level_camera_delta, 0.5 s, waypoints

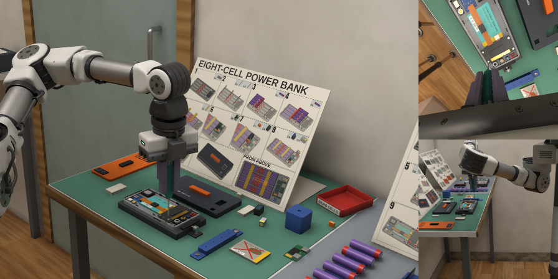R -67 507 977, 0 100 0, 85 0 52, 14. Base. Camera 1466, 1 38 92, 100 -3 0

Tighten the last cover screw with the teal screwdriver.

R499500498500363500486 B500500500
